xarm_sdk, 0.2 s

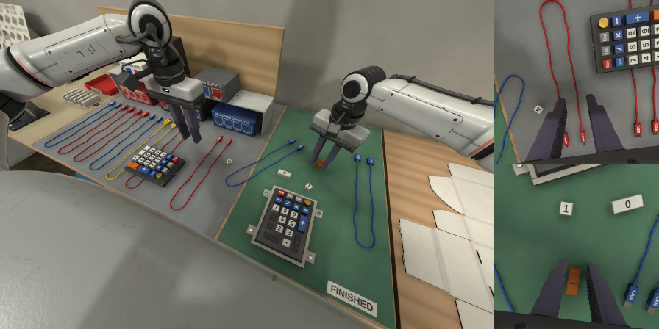R 545 -39 35, 1 0 -100, 39 92 0, 29. L 399 336 127, 0 0 -100, -1 100 0, 30. Base. Head 25 52. Camera 138 32 459, 56 26 -79, 42 -91 0
right.set_servo_cartesian([544.5, -38.8, 34.6, 179.8, 0.4, 156.8])
right.set_gripper_position(189)
left.set_servo_cartesian([399.0, 335.8, 127.4, 179.9, 0.1, -179.4])
left.set_gripper_position(199)
base.move(0.0, 0.0, 0.0)
head.move(25.1, 52.0)

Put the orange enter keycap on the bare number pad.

right.set_servo_cartesian([544.9, -39.9, 18.0, 179.8, 0.4, 156.7])
left.set_servo_cartesian([399.1, 335.8, 127.3, 179.9, 0.1, -179.4])
